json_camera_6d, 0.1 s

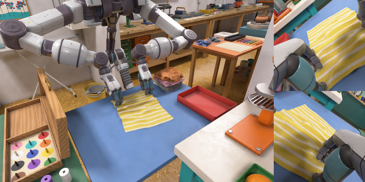R -123 56 1015, 5 86 51, 50 42 -76, 38, tips 21 29 153, 30 88 154, 6 88 154. L 54 -5 1102, 6 86 51, -43 -44 79, 38, tips 21 -29 153, 29 -87 155, 6 -87 154. Base. Camera 585, -5 -86 -51
{"right": {"position": [-0.123, 0.056, 1.015], "rotation": [0.863, -0.295, 0.410, 0.502, 0.416, -0.758], "gripper": 0.038, "thumb": [0.021, 0.029, 0.153], "index": [0.030, 0.088, 0.154], "middle": [0.006, 0.088, 0.154]}, "left": {"position": [0.054, -0.005, 1.102], "rotation": [-0.900, 0.266, -0.345, -0.432, -0.441, 0.787], "gripper": 0.038, "thumb": [0.021, -0.029, 0.153], "index": [0.029, -0.087, 0.155], "middle": [0.006, -0.087, 0.154]}, "base": [0.000, 0.000, 0.000]}

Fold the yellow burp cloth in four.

{"right": {"position": [-0.123, 0.059, 1.016], "rotation": [0.863, -0.295, 0.410, 0.502, 0.415, -0.759], "gripper": 0.038, "thumb": [0.021, 0.029, 0.153], "index": [0.030, 0.088, 0.155], "middle": [0.006, 0.086, 0.154]}, "left": {"position": [0.055, -0.003, 1.103], "rotation": [-0.900, 0.267, -0.344, -0.431, -0.439, 0.788], "gripper": 0.038, "thumb": [0.021, -0.029, 0.154], "index": [0.029, -0.086, 0.155], "middle": [0.006, -0.086, 0.154]}, "base": [0.000, 0.000, 0.000]}
